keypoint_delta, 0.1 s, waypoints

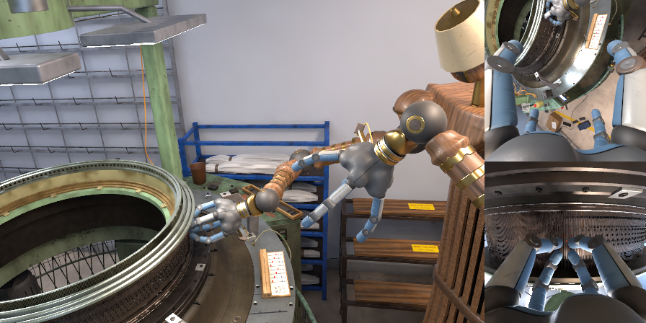R -231 777 1168, -95 33 -2, -21 -67 -71, 21, tips 0 -21 179, 21 0 179, 1 20 178, -21 -1 179. L 171 487 815, -55 76 34, 57 4 82, 195, tips 0 110 179, 110 0 179, 0 -110 179, -110 0 179. Camera 996, -3 41 91, 100 7 0

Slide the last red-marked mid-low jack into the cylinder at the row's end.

R511498501502505502500499496t500500500i499500500m498503501r497502500 L500500501500500499500500499
